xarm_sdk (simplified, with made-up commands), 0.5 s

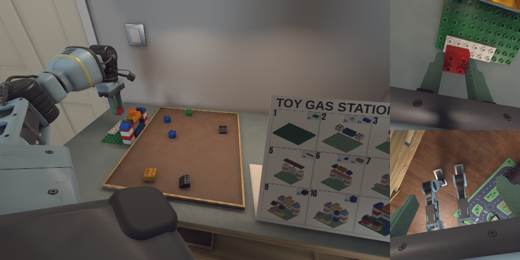R 339 -135 178, 0 0 -100, 0 -100 0, 110. L 314 788 85, -1 0 -100, -72 -70 1, 30. Base. Head 53 34. Camera 182 71 423, 50 66 -57, 80 -60 0
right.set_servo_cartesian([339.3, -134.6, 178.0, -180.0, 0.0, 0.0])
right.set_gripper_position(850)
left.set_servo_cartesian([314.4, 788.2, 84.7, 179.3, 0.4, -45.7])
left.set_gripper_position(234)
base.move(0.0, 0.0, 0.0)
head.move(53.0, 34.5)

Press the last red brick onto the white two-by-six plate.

right.set_servo_cartesian([339.4, -134.9, 177.9, -180.0, 0.0, 0.0])
left.set_servo_cartesian([312.7, 789.6, 55.0, 179.5, 0.5, -47.7])
left.set_gripper_position(0)
base.move(0.0, -0.1, 0.0)
